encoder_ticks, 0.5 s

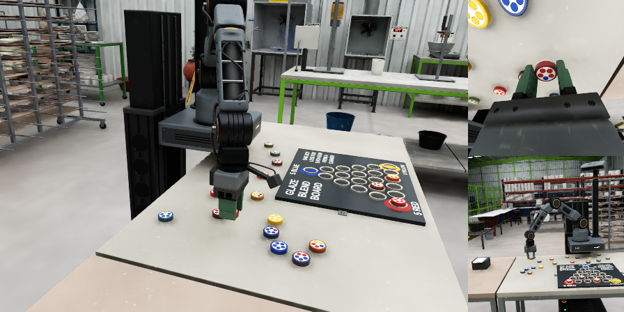R joints 66 46 96 0 38 -65, 258 -444 66, 0 0 -100, -2 -100 0, 36. Torso joints 544. Base. Camera 462 -1137 464, -26 90 -35, 96 29 4
2799,2575,3139,2048,2478,1307,36,544,0,0,2048

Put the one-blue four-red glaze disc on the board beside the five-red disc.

2620,2541,3207,2054,2446,1481,26,544,0,0,2048
